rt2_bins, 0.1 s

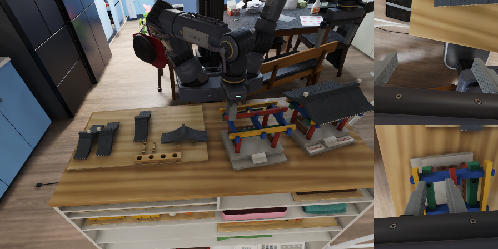R 568 -95 208, -1 0 -100, -100 3 1, 28. L 340 372 287, 0 0 -100, 0 -100 0, 110. Base. Camera 1066 -274 650, -73 5 -68, 14 99 -8

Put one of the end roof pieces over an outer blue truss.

0 122 111 125 128 128 126 191 128 128 128 128 128 128 0 128 128 128
